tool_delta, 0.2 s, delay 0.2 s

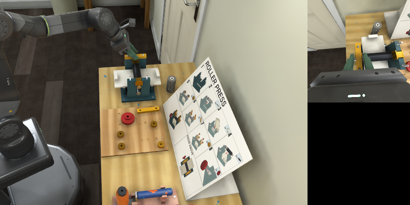R -41 799 917, 56 82 8, 14 0 -99, 28. Base. Camera 937, 4 77 63, 100 -5 0

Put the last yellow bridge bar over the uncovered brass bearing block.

R507506490500500500500 B500500500
